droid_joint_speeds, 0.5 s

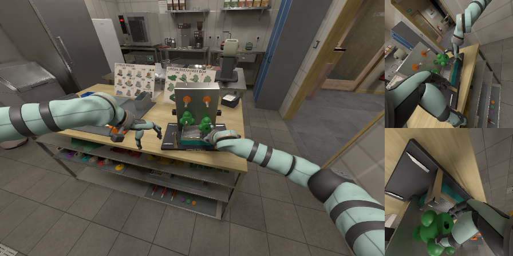R joints 65 38 -58 93 38 -55 -79, 662 -51 137, 99 12 4, -3 49 -87, 44, tips 13 11 105, 18 67 105, 3 68 105. L joints 91 79 -77 115 107 -55 29, 499 177 201, 0 0 -100, -71 71 0, 68, tips 13 1 104, 18 -80 105, 4 -80 105. Torso joints 232. Base. Camera 158 4 548, 78 3 -63, 3 -100 0

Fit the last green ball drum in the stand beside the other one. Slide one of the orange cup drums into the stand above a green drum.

[0.17, -0.10, -0.08, -0.45, 0.12, 0.30, -0.25, 0.64, 0.000, 0.000, 0.000, 0.000, 0.000, 0.000, 0.000, 0.000, 0.000, 0.00, 0.00, 0.00, 0.00, 0.00, 0.00, 0.00, 0.15, 0.000, 0.000, 0.000, 0.000, 0.000, 0.000, 0.000, 0.000, 0.000, 0.000, 0.000, 0.000, 0.000]
